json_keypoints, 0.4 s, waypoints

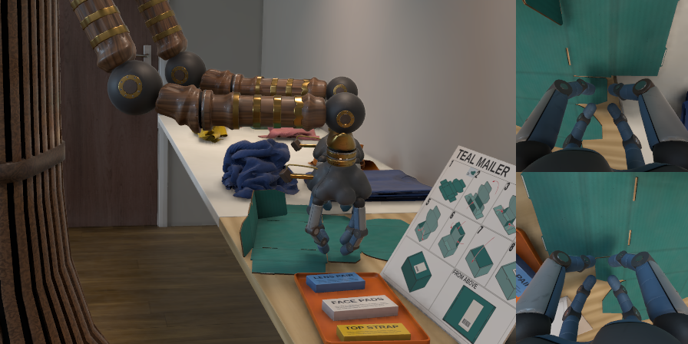R 699 -200 844, -2 18 -98, 66 74 12, 40, tips 0 -30 178, 30 0 179, 0 29 178, -30 0 179. L 688 171 835, 1 -19 -98, -75 65 -13, 40, tips 0 29 178, 30 0 179, 0 -30 179, -30 0 178. Base. Camera 737 -1822 1323, -12 97 -20, 99 13 3
{"right": {"points": [701.4, -221.6, 962.2, 679.1, -222.2, 840.6, 718.4, -178.1, 847.7], "thumb": [0.0, -29.7, 178.4], "index": [29.7, -0.2, 178.7], "middle": [-0.3, 29.4, 178.3], "ring": [-30.0, -0.3, 178.7]}, "left": {"points": [687.3, 193.7, 953.3, 665.8, 190.2, 831.6, 710.8, 151.7, 839.4], "thumb": [0.0, 29.4, 178.4], "index": [30.3, -0.5, 178.7], "middle": [0.0, -29.9, 179.3], "ring": [-29.5, -0.3, 178.2]}, "base": [0.0, 0.0, 0.000]}

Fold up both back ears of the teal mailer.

{"right": {"points": [714.8, -229.0, 953.8, 692.6, -228.6, 832.2, 732.1, -184.4, 839.8], "thumb": [0.0, -30.5, 178.5], "index": [29.5, -0.4, 178.5], "middle": [-0.5, 29.4, 178.2], "ring": [-30.9, -0.8, 178.6]}, "left": {"points": [686.8, 193.5, 953.0, 665.3, 189.9, 831.3, 710.2, 151.5, 839.1], "thumb": [0.0, 29.9, 178.9], "index": [30.6, -0.2, 179.1], "middle": [0.0, -29.3, 178.5], "ring": [-28.9, -0.3, 178.3]}}
